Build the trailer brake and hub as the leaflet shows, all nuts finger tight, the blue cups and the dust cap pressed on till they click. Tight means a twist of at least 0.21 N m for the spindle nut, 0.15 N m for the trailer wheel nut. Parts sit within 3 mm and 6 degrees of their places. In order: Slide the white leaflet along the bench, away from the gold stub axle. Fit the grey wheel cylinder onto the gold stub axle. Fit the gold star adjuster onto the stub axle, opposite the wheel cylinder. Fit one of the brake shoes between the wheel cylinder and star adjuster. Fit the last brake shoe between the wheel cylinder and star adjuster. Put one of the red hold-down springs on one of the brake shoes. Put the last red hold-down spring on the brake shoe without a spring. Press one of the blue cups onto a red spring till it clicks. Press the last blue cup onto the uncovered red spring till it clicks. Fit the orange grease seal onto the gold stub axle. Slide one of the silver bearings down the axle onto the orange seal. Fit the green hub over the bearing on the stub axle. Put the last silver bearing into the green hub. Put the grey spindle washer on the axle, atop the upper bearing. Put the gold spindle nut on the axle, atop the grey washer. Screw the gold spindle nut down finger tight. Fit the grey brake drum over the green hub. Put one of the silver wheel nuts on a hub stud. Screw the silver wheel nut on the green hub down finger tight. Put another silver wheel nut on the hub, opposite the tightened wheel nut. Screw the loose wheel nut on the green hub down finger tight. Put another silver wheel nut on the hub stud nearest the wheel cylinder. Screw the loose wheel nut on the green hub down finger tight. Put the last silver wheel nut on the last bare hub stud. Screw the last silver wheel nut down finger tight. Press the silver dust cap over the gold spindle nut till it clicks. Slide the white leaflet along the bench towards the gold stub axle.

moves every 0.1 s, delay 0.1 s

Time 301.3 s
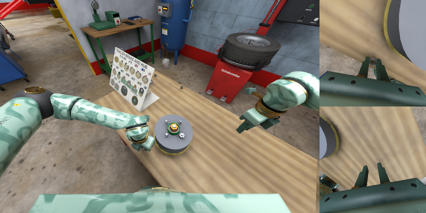C549 R589599305500600500593500538027e639536254 L483633297501600501589500455020e414556300 E500550

L516453515499482500500
L517453516499481500500
L517453517500480500500
L519457519500478500500
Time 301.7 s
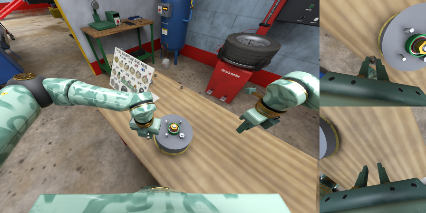C549 R589599305500600500593500538027e639536254 L489614303501600500598499479020e418547303 E500550

L525470525500471500500
L532485530500463500500
L536495534500459500500
L534501534500460500500
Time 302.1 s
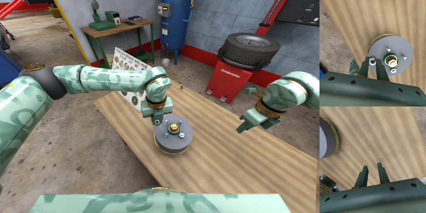C549 R589599305500600500593500538027e639536254 L500601313500600500598500521020e428542307 E500550

L523514523501472500500
L511524511501486500500
L503519503
hold
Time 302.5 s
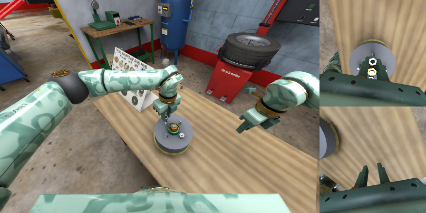C549 R589599305500600500593500538027e639536254 L510605323499600499581501559020e439547308 E500550

hold
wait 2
L499500500
hold
L499500500
